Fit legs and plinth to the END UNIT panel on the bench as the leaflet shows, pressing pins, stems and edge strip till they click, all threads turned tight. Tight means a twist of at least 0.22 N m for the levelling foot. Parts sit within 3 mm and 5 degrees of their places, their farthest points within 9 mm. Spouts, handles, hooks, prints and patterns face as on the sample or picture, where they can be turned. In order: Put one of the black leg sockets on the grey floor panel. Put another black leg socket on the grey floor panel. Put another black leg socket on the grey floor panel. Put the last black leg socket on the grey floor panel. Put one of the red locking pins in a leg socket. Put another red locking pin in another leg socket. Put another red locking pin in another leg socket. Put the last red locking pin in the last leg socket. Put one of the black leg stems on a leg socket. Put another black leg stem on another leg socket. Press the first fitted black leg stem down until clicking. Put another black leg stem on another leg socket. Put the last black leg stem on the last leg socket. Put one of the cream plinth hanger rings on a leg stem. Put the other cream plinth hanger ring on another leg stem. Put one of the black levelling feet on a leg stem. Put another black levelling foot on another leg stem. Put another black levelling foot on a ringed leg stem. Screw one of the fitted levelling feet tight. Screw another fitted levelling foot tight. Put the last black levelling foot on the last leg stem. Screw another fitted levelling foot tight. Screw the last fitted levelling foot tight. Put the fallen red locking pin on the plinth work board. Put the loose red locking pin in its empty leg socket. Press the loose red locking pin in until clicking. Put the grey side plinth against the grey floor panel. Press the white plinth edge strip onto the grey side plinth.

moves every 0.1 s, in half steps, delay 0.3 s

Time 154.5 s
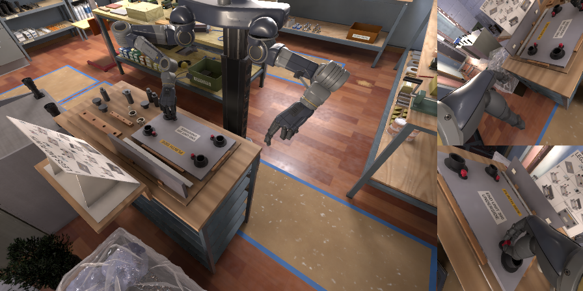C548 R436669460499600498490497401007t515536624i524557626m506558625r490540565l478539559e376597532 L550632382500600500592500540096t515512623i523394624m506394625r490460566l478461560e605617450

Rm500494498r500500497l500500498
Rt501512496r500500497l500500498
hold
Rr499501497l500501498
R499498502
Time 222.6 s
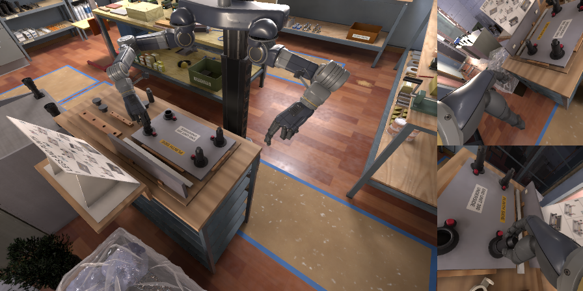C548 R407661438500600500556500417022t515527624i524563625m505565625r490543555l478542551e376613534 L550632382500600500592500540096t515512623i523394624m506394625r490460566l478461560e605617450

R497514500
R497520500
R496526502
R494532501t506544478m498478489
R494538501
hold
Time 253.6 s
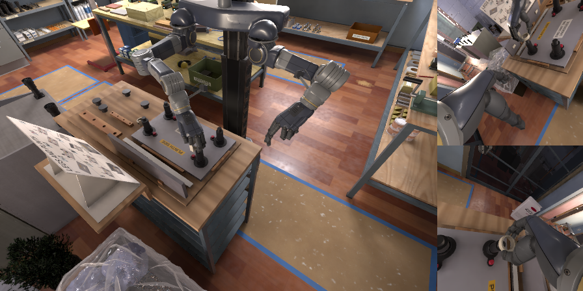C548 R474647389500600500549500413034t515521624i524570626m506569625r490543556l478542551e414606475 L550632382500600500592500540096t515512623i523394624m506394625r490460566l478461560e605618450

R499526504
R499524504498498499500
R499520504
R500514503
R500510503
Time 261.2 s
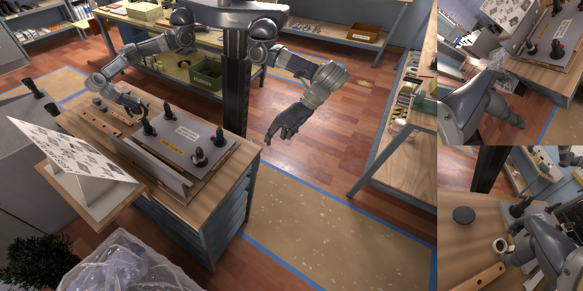C548 R390669461500600501599500515050t514514625i524579625m506579625r490540566l478539560e379621527 L550632382500600500592500540096t515512623i523394624m506394625r490460566l478461560e605617450

R502522501t500505500i500495500m500495500e503508497
R500514503t500505500i500495500m500495500e503506500
Ri500496500m500495500
Rt500504500i500496500m500495500
Rt500500499i500495500m500500499
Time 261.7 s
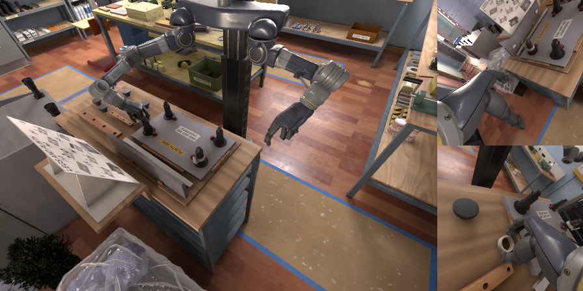C548 R390677461500600501599500515041t515519625i524575625m506574625r490540566l478539560e379624527 L550632382500600500592500540096t515512623i523394624m506394625r490460566l478461560e605617450

Rt500505499i500499500m500498499
Rt501514497i499497499m500494498r500500498l501501498
Rt502520496i499494499m500491498r500500497
Rt501515497m500492498r500500497l501500497
Ri499493498r500500497l500500497
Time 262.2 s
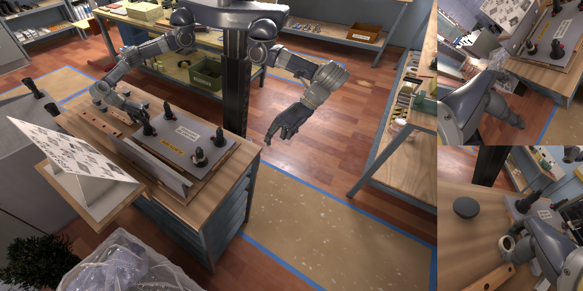C548 R390677461500600500599500515037t515519624i524570626m506572625r490540566l478539560e379624527 L550632382500600500592500540096t515512623i523394624m506394625r490460566l478461560e605617450

Rt501515497m500491497r500500497
R502496501i499493498r500500497l500500498
R502486501t501516497r500500497l501501498
R500474503l501501498
R502462501t501517496r500501497l500501498
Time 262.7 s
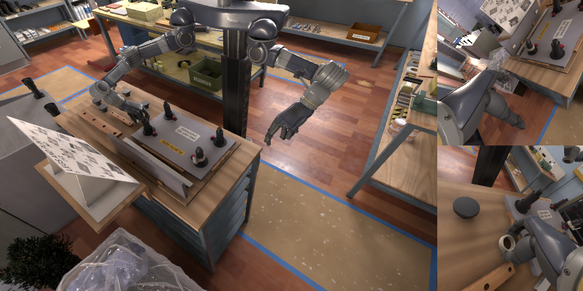C548 R390677461500600500599500515034t515522624i524571625m506571625r490540562l479540555e379624527 L550632382500600500592500540096t515512623i523394624m506394625r490460566l478461560e605617450

R503454500500502500500i499492499l500500498
R505456494500510500500t501518496l500501498e496480499
R509458489500518500500m500490497r499501499l500501499e496482505
R515450482500526500500i499491498e496480505
R521442475498534499500t501519496r500501499e495478503
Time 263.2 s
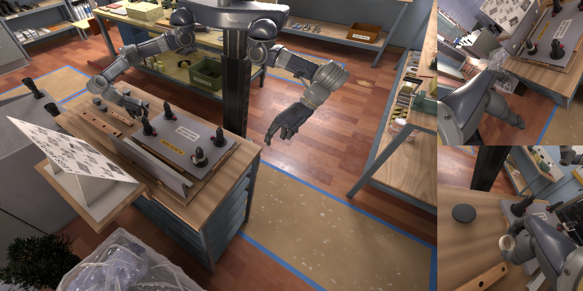C548 R390670460500600500599500514034t515522624i524571625m506571625r490541558l479541552e379621527 L550632382500600500592500540096t515512623i523394624m506394625r490460566l478461560e605617450

R522440471500536500500t501519495r500501499
R523444470500536500500t501520495
R526454469500534500500r500501499
R524468471498532499500
R521480475498528499500
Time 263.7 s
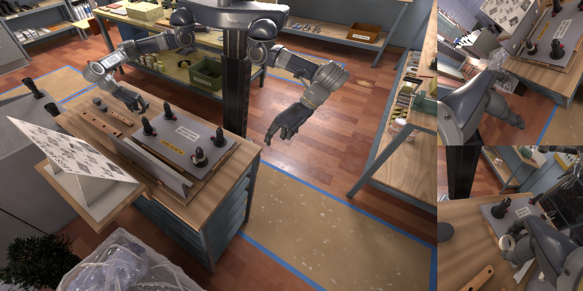C548 R395655454500600500599500488034t515522624i524570625m506571625r490542556l478542551e377615528 L550632382500600500592500540096t515512623i523394624m506394625r490460566l478461560e605617450

R515486482500528500500
R515492482500532500500e498492509
R518494479499536502500e498490506
R521496475499536502500e499494502
R521498475498534499500e499494502
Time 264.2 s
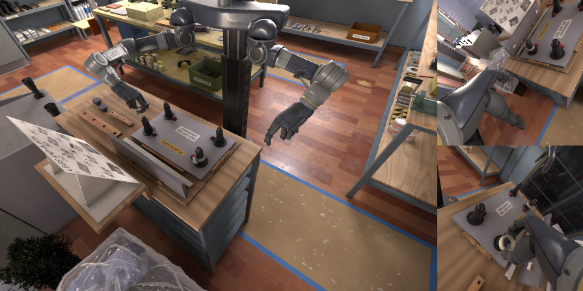C548 R401647446500600501591500459034t515522624i524570625m506571625r490543556l478542551e377613528 L550632382500600500592500540096t515512623i523394624m506394625r490460566l478461560e605617450

R515500482498526499500e500496497
R510500488500518500500
R506502492500512500500
R504500495497508500500
hold
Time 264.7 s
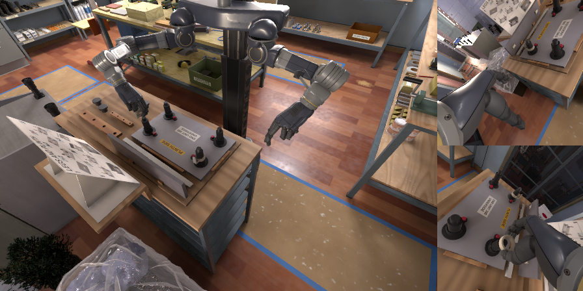C548 R406647440500600500575500433034t515522624i524570625m506571625r490543556l478542551e377611530 L550632382500600500592500540096t515512623i523394624m506394625r490460566l478461560e605617450

R500500503500502500500
Rt503520495i498490497
hold
R502498501
hold
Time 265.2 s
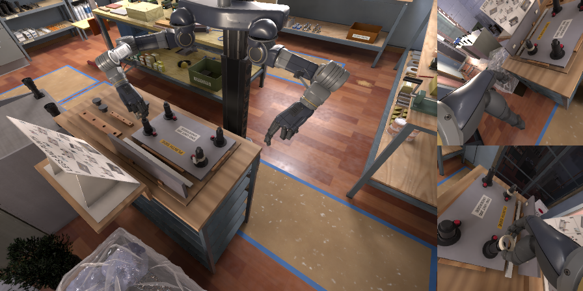C548 R407647438500600500570500428034t515522624i524570625m506571625r490543556l478542551e377611530 L550632382500600500592500540096t515512623i523394624m506394625r490460566l478461560e605617450

hold
hold
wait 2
R499508504
R499518504
R500526503
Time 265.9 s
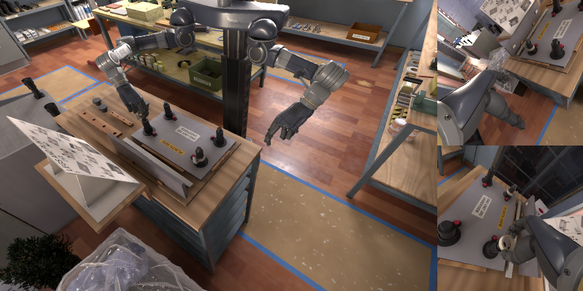C548 R407647438500600500570500428034t516522624i524570625m506571625r490543556l478542551e377611529 L550632382500600500592500540096t515512623i523394624m506394625r490460566l478461560e605617450

R500528503
R499526504t501520495
R500520503
R500514503
R499510502e500498500
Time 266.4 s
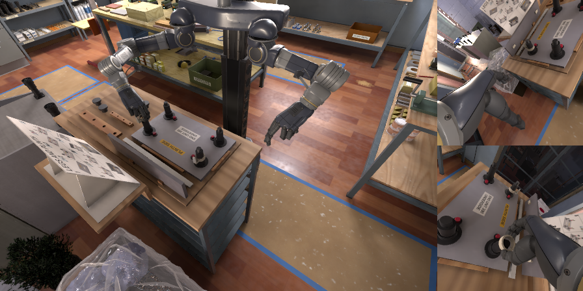C548 R407653438500600500570500428034t516522624i524570625m506571625r490543556l478542551e377614530 L550632382500600500592500540096t515512623i523394624m506394625r490460566l478461560e605617450

R499506502
hold
hold
hold
R500508503
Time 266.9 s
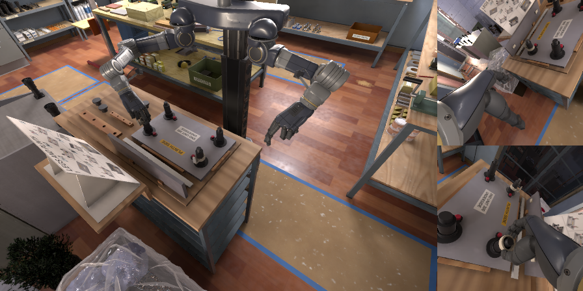C548 R407656438500600500570500428034t516522624i524570625m506571625r490543556l478542551e377616531 L550632382500600500592500540096t515512623i523394624m506394625r490460566l478461560e605617450

R500518503
R500526503
R500532503
R500530503
R500522503
R500516503
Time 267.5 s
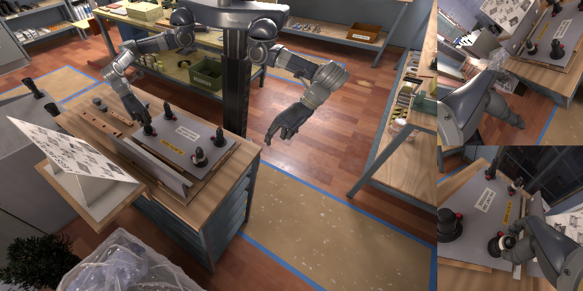C548 R407660438500600500570500428034t516522624i524570625m506571625r490543556l478542551e377618531 L550632382500600500592500540096t515512623i523394624m506394625r490460566l478461560e605617450

R500512503t500520495
R500506503
hold
hold
R502500501t501515497i499493499m500492498
